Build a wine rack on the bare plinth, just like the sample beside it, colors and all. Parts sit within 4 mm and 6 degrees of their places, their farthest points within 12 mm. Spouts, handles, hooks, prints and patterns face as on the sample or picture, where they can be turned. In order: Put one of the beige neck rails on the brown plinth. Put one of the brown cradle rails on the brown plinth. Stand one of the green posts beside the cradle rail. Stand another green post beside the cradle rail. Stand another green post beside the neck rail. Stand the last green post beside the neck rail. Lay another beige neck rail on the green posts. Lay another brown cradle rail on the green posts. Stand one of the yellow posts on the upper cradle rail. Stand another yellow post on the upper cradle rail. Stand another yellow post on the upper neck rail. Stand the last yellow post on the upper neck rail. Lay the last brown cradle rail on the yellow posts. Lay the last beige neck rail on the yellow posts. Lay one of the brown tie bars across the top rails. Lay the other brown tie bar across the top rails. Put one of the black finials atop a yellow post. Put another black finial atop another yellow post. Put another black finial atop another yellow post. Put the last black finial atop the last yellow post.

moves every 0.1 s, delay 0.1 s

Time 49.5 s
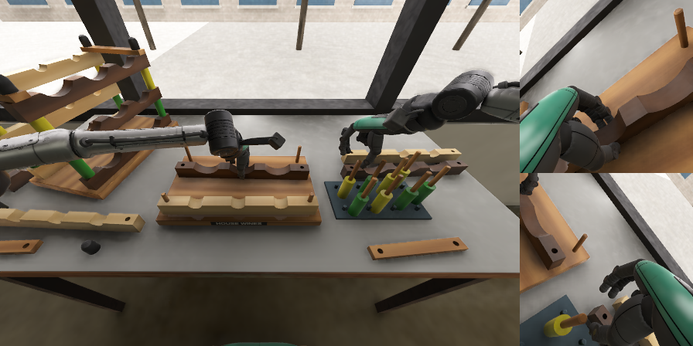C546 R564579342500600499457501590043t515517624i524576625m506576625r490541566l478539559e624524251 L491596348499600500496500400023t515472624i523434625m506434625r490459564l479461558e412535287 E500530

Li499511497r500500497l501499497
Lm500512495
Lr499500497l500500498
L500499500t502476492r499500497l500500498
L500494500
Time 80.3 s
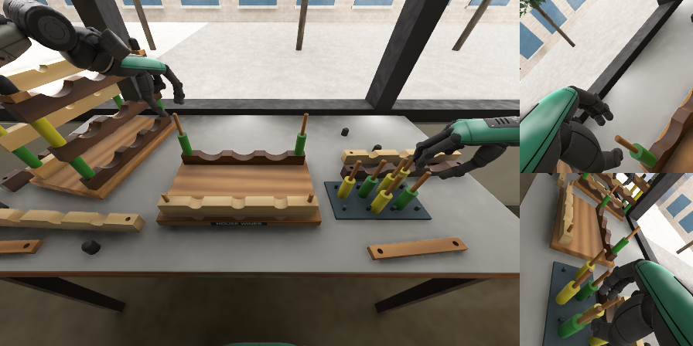C545 R596571321483598508412481543035t515522624i524573625m506571625r490540566l479539559e631534227 L448554363510598516457518412041t515481624i523426625m506425626r490459566l478461559e387533265 E500530

R500523500t500502500i500499500m500498500
R500523500t500499500i500499500m500501500
R500522500
R500523500
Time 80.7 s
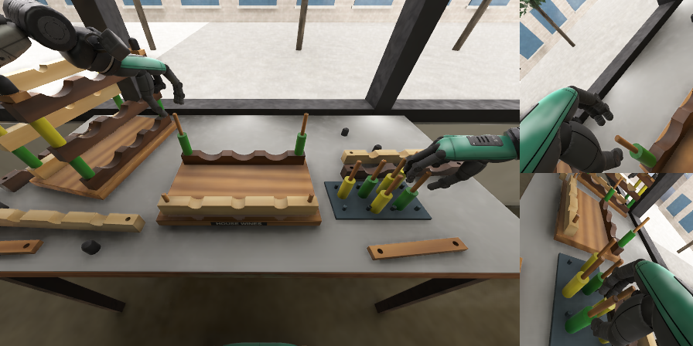C545 R596581321483598508412481543033t515523624i524571625m506571625r490540566l479539560e631534227 L448554363510598516457518412041t515481624i523426625m506425626r490459566l478461559e387533265 E500530

R500522500
R500519499
R500513499
R500507500
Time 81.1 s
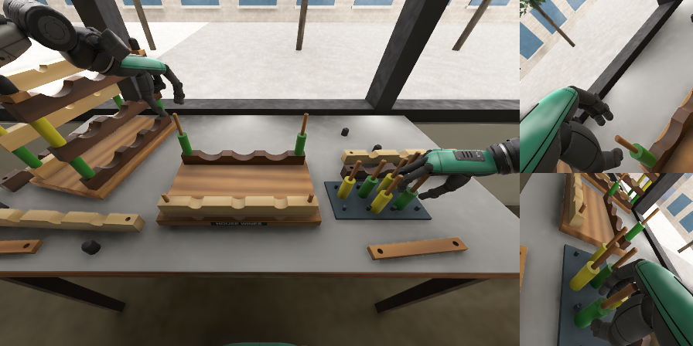C545 R596589321483598508412481543034t515522624i524571625m506571625r490540566l479539560e631535228 L448554363509598516457518412041t515481624i523426625m506425626r490459566l478461559e387533265 E500530

hold
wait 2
Rt500504500i500496500m500495500
hold
Rt500504500i500495500m500495500
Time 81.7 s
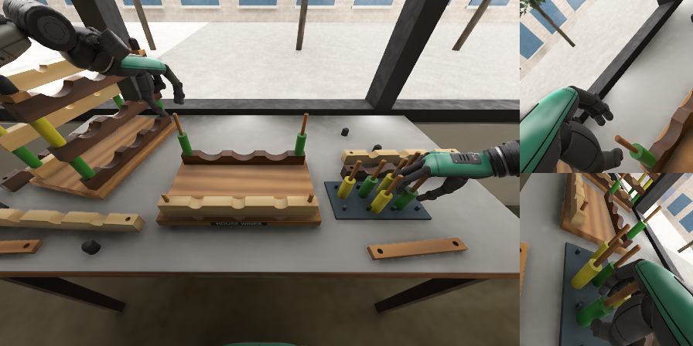C545 R596590321483598508412481543032t515523624i524570625m506570625r490540566l479539560e631535228 L448554363509598516457518412041t515481624i523426625m506425626r490459566l478461559e387533265 E500530

Rt500503500i500495500m500495500
Rt500503500i500495500m500495500
Rt500503500i500495500m500495500
Rt500502500i500499500m500499500
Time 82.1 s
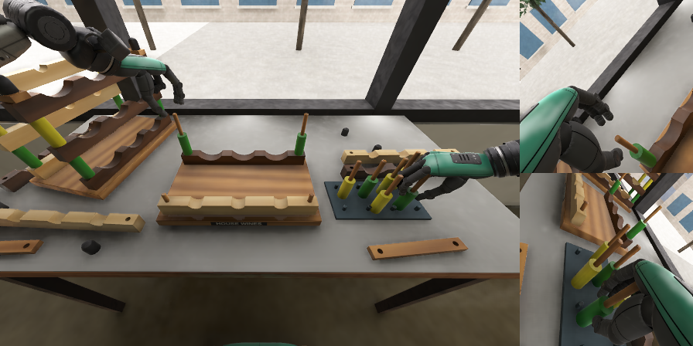C545 R596590321483598508412481543022t515527624i524564625m506564626r490540566l479539560e631535228 L448554363510598516457518412041t515481624i523426625m506425626r490459566l478461559e387533265 E500530

Rt500508498i499497499m500497498r500500498l500500498
Rt501514496i499495498m500494497r500500497
Rt501516496i499493498m499493497l501500497
Rt501516496i499492498m499492497r500500497
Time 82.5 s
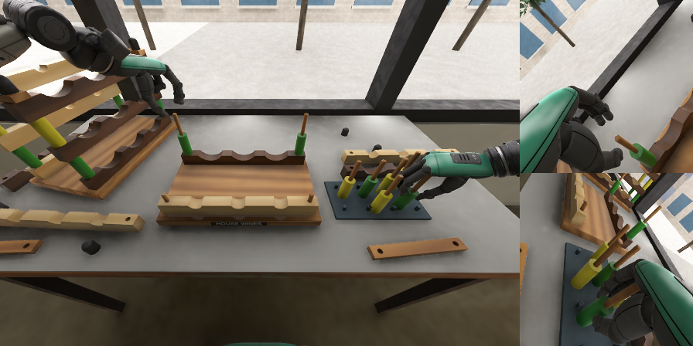C545 R596590321483598508412481543020t515528624i524563625m506562625r490540565l479539558e631535228 L448554363510598516457518412041t515481624i523426625m506425626r490459566l478461559e387533265 E500530

Rr500500497l501501497
Ri499491497
Rr500500497l500500498
R500496500l500500498
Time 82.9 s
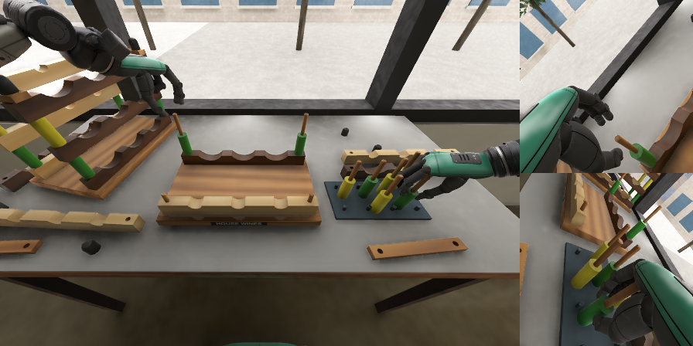C545 R596590321483598508412481543019t515529624i524563625m506562625r491540561l479540555e631535228 L448554363510598516457518412041t515481624i523426625m506425626r490459566l478461559e387533265 E500530

R500490499r499500497l500500498
R500479499
R500466499i498493498r500501498l500501498
R500452499499500500500
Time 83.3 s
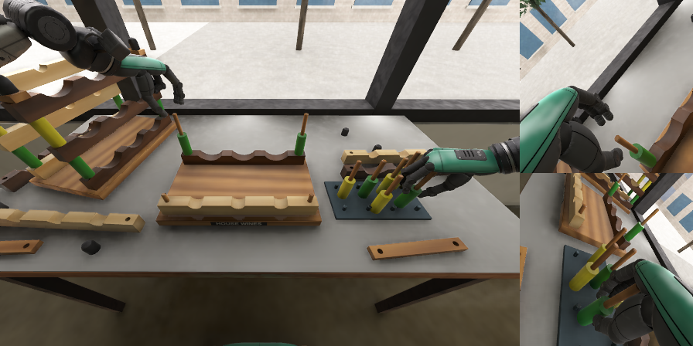C545 R596586321483598508412481543019t515529624i524562625m506562625r490540558l479540553e631535227 L448554363509598516457518412041t515481624i523426625m506425626r490459566l478461559e387533265 E500530

R499441499
R492437499r499501499l500501499
R482439498500500500500
R466450497
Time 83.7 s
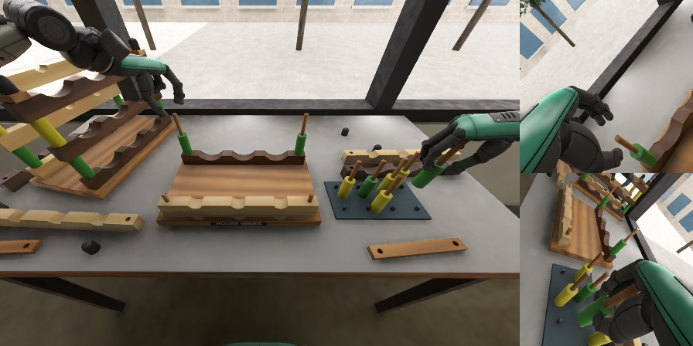C545 R594561321483598508412482543019t515529624i524563625m506562625r490541556l478541551e630532229 L448554363509598516457518412041t515481624i523426625m506425626r490459566l478461559e387533265 E500530

R451467496r500502499
R440484495
R436498494e498494511
R435505494e497491513 Le499497499
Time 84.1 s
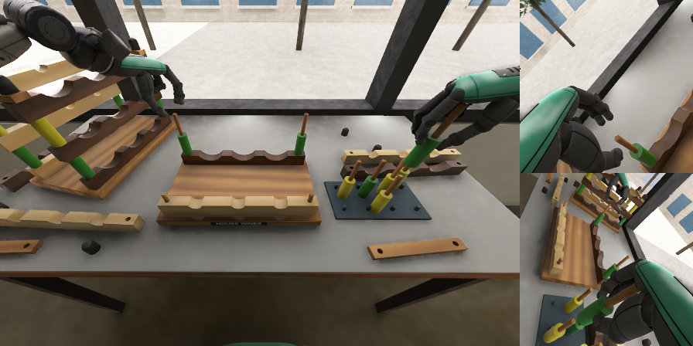C545 R574549319484598508412482543019t515529624i524563625m506562625r490543556l478542551e630530233 L448554363509598516457518412041t515481624i523426625m506425626r490459566l478461559e388533265 E500530

R435508494
R436512494
R437517495
R445524496501500501500
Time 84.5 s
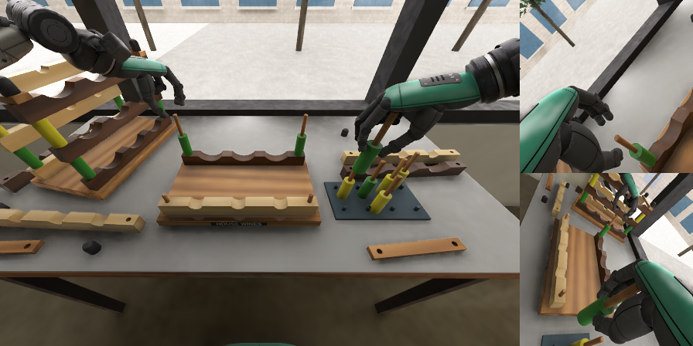C545 R551553317484598507412482543019t515529624i524563625m506562625r490543556l478542551e628528240 L448554363509598516457518412041t515481624i523426625m506425626r490459566l478461559e387532266 E500530

R459532496e494497518
R476532497
R490525499
R498516500
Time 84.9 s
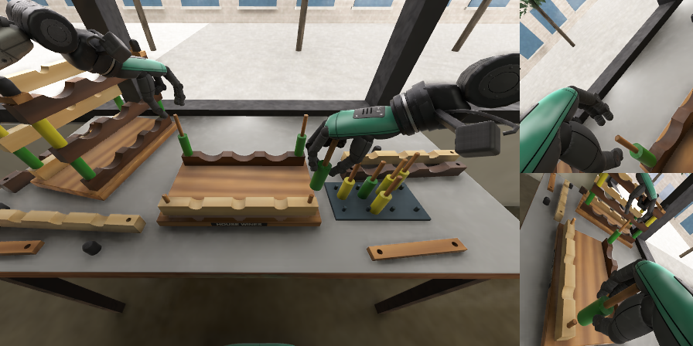C545 R533565316483598508412482543019t515529624i524563625m506562625r490543556l478542551e626527248 L448554363509598516457518412041t515481624i523426625m506425626r490459566l478461559e388532266 E500530

hold
hold
hold
R500502501498500497500
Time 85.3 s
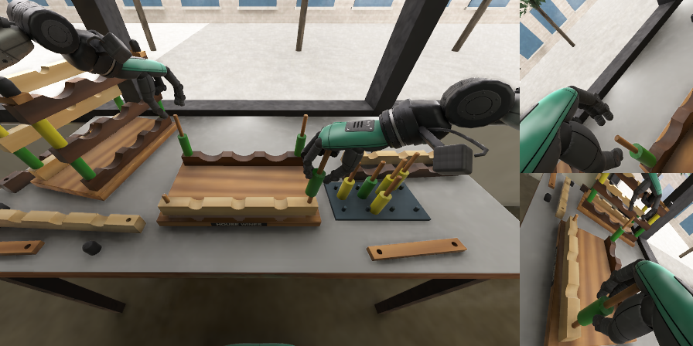C545 R533568316483598508412481543019t515529624i524563625m506562625r490543556l478542551e626528248 L448554363509598516457518412041t515481624i523426625m506425626r490459566l478461559e387532266 E500530

R500504503495500495500
R499506503496500496500i499492498m501494498
R499506501498500498500
R500507499
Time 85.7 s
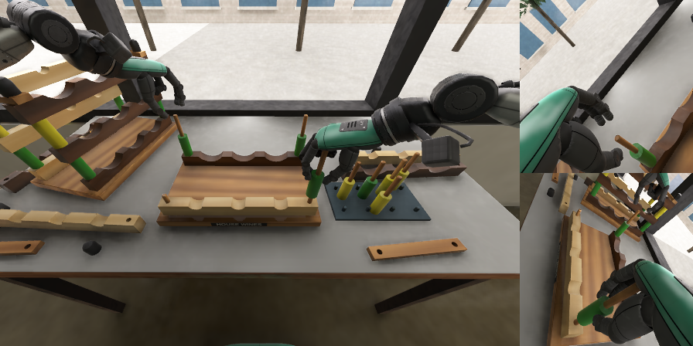C545 R533570317488599503411488544019t515529624i524563625m506562625r490543556l478542551e624527251 L448554363509598516457518412041t515481624i523426625m506425626r490459566l478461559e388532265 E500530

R501506499
hold
R500502500
hold
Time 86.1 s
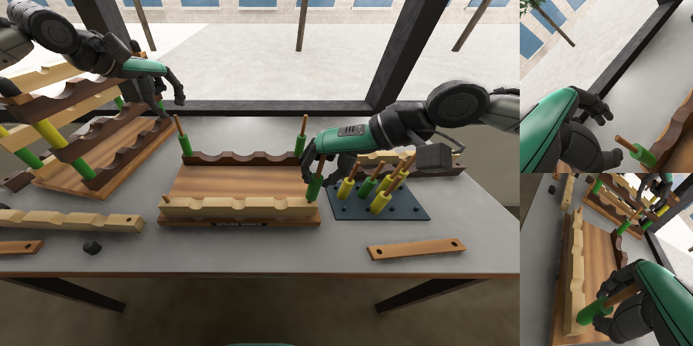C545 R533572317488599503411488544019t515529624i524563625m507562625r490543556l478542551e624527252 L448554363509598516457518412041t515481624i523426625m506425626r490459566l478461559e387532266 E500530

hold
R502501499502500504500
R503502499504500507500
R502501499504500506500
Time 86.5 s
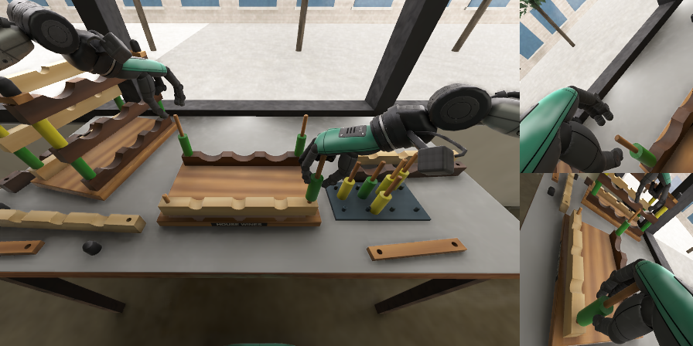C545 R533572316485599505411484544019t515529624i524563625m507562625r490543556l478542551e625528251 L448554363510598516457518412041t515481624i523426625m506425626r490459566l478461559e388532265 E500530

R501501500502500503500
R500505501
R500509500499500500500
R500514500
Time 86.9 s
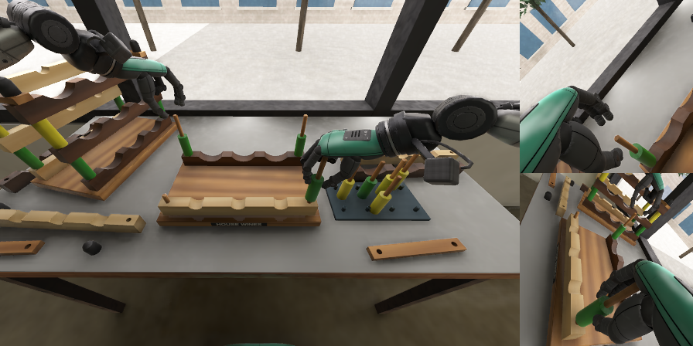C545 R533573317481598507412480543019t515529624i524563626m507562626r490543556l478542551e626530248 L448554363510598516457518412041t515481624i523426625m506425626r490459566l478461559e387532266 E500530

R500517500t503516495m499493497
R500519500
R500519500499500500500
R500519500
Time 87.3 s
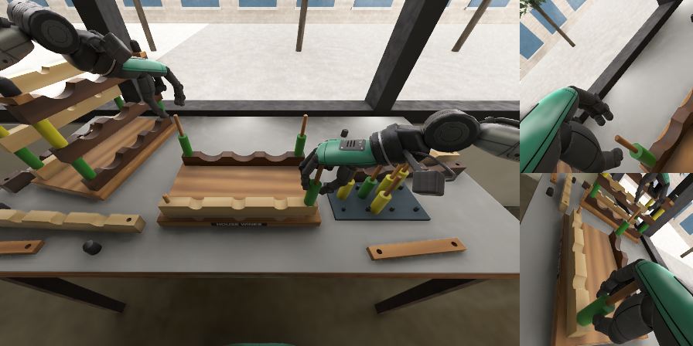C545 R533578317481598507412480543018t516529624i524563626m506562625r490543556l478542551e626531248 L448554363509598516457518412041t515481624i523426625m506425626r490459566l478461559e387533266 E500530

R501521500t501514496m500492497
R501522500
hold
hold
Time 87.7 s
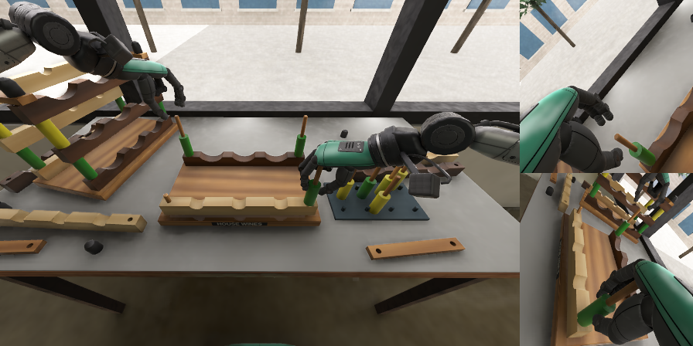C545 R533579318481598508412480543019t516529624i524563626m506562625r490543556l478542551e626532250 L448554363510598516457519412041t515481624i523426625m506425626r490459566l478461559e388533267 E500530

hold
R501511500499500499500t500511497i499494498m500494498 L501495503499500501500
R500502500500500500500t500504499i500498499m500498499 L501489503497500501500
R500501501t500499500i500501500m500500499 L501478502495500503500
R500500500t500499500m500501500 L501468500493500505500
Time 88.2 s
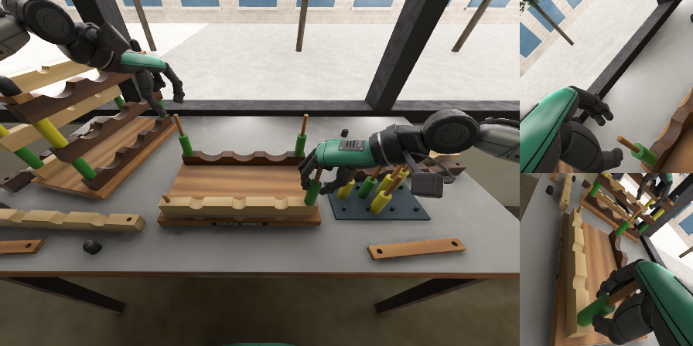C545 R533578316482598508412480543020t516528624i525563625m506562625r490543556l478542551e626531248 L448551363509599513457516411041t515481624i523426625m506425626r490459566l478461559e388532266 E500530

R500495500500500500500t500499500i500502500m500502500 L501461499491500506500
R500488500t500498500i500502500m500503500e500493500 L500463500491500506500
R500474500t500495500i500507500m500507500r500499501l500499501 L500472500493500504500
R500461500t499491500i499510500m500510500r500499502 L500483499496500503500
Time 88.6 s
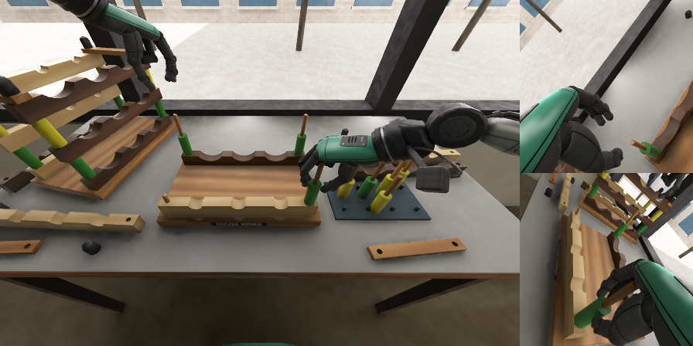C545 R533574316481598508412480543025t516525624i525566626m506565625r490543556l478542551e626530248 L448536362501600502456502410041t515481624i523426625m506425626r490459566l478461559e395524273 E500530

R501448500t499494500i499507500r500498506l501498505 L499491499
R506444502r500499504l501499504
R523456508m500502500r500497504l501498504
R541475514500500499500r500498503l501498503
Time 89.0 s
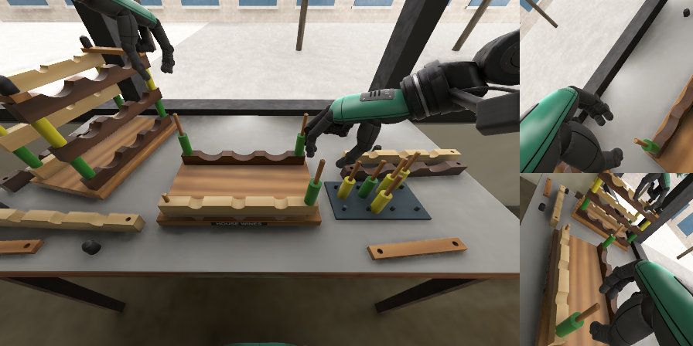C545 R537552318482598508412480543041t515518624i524574626m506574625r490540561l479539556e626525247 L448533362499600500456499410041t515481624i523426625m506425626r490459566l478461559e398521276 E500530

R553498518r500499503e507504485 L501501500
R557514519l500500502
R556523519t500501500r500500502
R554526518499500499500r500501502
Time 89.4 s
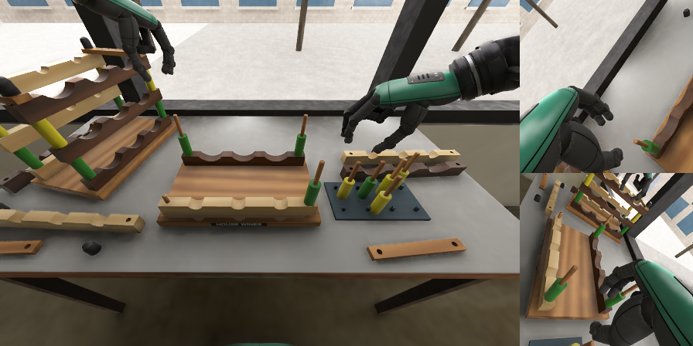C545 R556554324482598508412480543041t515518624i524574626m506575625r490539564l479538558e628527242 L448534362499600500456499410041t515481624i523426625m506425626r490459566l478461559e398522276 E500530

R547525516l500501501
R539523513500500499500
R525518509
R513513505
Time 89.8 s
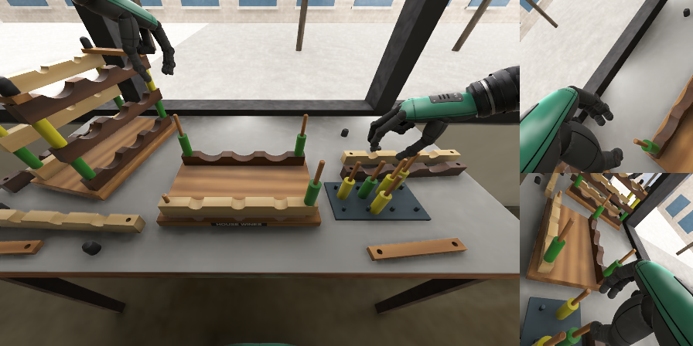C545 R574564330482598508412481543041t515519624i524574626m506575625r490540566l478539559e628531240 L448534362499600500456499410041t515481624i523426625m506425626r490459566l478461559e398522275 E500530

R505507502500500499500
hold
hold
hold
R499505500i500499500
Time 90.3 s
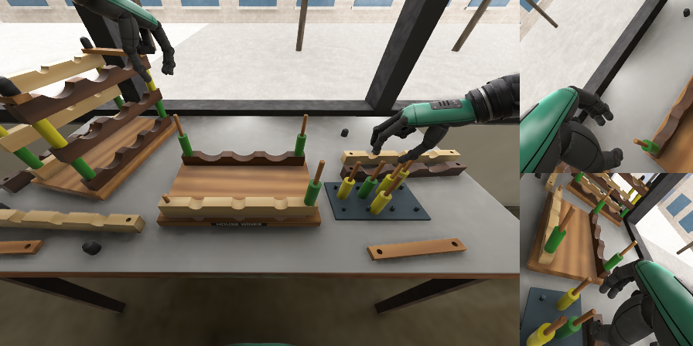C545 R576567331483598508412482543041t515519624i524574626m506575625r490540566l478539559e628531240 L448534362499600500456499410041t515481624i523426625m506425626r490459566l478461559e398522275 E500530

R499510500t500505499i500496499m500498499r500500499 L500500500
R499517500t500502500i500497500m500498500r500500501
R500520500t500502500i500498500r499500500
R500523500t500507499i500496499m500496499r500500498l500500498
